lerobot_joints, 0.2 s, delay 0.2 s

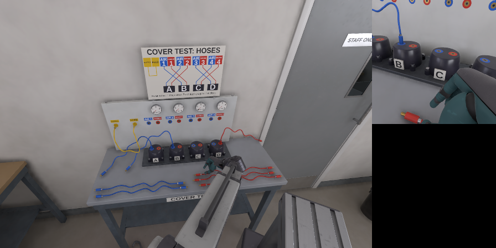R joints 95 75 52 51 -68 -44, 167 -545 907, 47 28 -84, 54 -84 2, 8, tips 15 28 122, 15 66 123, 6 36 87, -9 31 78, -18 32 70. Torso joints 699. Base. Head -64 35. Camera -10 90 1696, 35 -74 -58, -90 -43 0
{"j1.pos": 95.1, "j2.pos": 75.3, "j3.pos": 52.1, "j4.pos": 51.4, "j5.pos": -67.5, "j6.pos": -44.0, "grip.pos": 9, "thumb_x.pos": 14.7, "thumb_y.pos": 28.2, "thumb_z.pos": 122.1, "index_x.pos": 15.1, "index_y.pos": 66.3, "index_z.pos": 122.7, "middle_x.pos": 6.2, "middle_y.pos": 36.1, "middle_z.pos": 86.8, "ring_x.pos": -9.0, "ring_y.pos": 31.1, "ring_z.pos": 78.4, "little_x.pos": -18.5, "little_y.pos": 32.3, "little_z.pos": 70.0, "t1.pos": 698.8, "forward.pos": 0.0, "left.pos": 0.0, "turn_left.pos": 0.0, "pan.pos": -64.3, "tilt.pos": 35.2}

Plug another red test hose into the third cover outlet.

{"j1.pos": 92.1, "j2.pos": 71.7, "j3.pos": 44.2, "j4.pos": 52.1, "j5.pos": -61.8, "j6.pos": -44.6, "grip.pos": 8, "thumb_x.pos": 14.8, "thumb_y.pos": 28.3, "thumb_z.pos": 122.1, "index_x.pos": 14.9, "index_y.pos": 66.5, "index_z.pos": 122.9, "middle_x.pos": 6.2, "middle_y.pos": 35.9, "middle_z.pos": 86.9, "ring_x.pos": -9.1, "ring_y.pos": 31.0, "ring_z.pos": 78.2, "little_x.pos": -18.0, "little_y.pos": 32.5, "little_z.pos": 70.3, "t1.pos": 698.8, "forward.pos": 0.0, "left.pos": 0.0, "turn_left.pos": 0.0, "pan.pos": -64.3, "tilt.pos": 35.2}
